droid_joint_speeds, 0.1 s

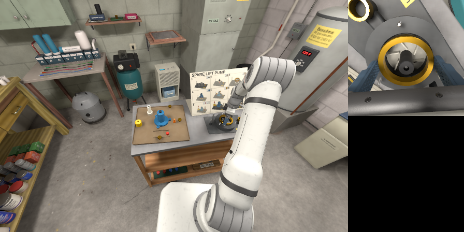R joints 18 42 95 0 42 -83, 605 -179 67, 0 0 -100, -90 43 0, 92. Torso joints 500. Base. Camera 3 154 730, 67 4 -74, 6 -100 0

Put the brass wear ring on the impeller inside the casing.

[0.00, 0.08, -0.02, 0.00, -0.05, 0.00, 0.28, -0.001, 0.000, 0.000, 0.00]
